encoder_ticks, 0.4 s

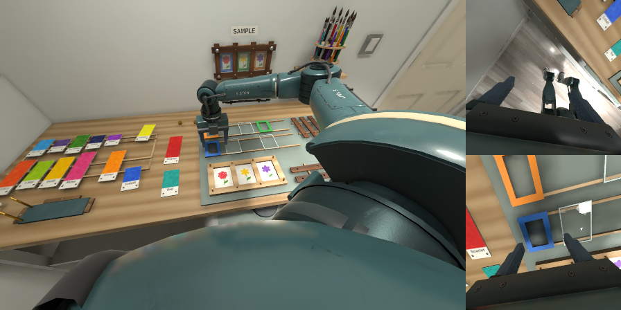R joints 85 53 -97 92 -93 80 70, 491 -291 920, -1 0 -100, -51 -86 0, 78. L joints 112 66 -87 126 -68 103 -116, 332 252 1129, 0 0 -100, 0 -100 0, 110. Torso joints 429. Base. Head -40 48. Camera 90 -51 1355, 51 -43 -74, -64 -77 0
3018,2649,944,3092,992,2953,2842,78,3326,2794,1062,3484,1273,3223,724,110,429,0,0,2048,1593,2593

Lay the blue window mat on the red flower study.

3011,2616,923,3047,991,2922,2831,78,3325,2795,1061,3485,1271,3221,723,110,430,0,0,2048,1595,2592
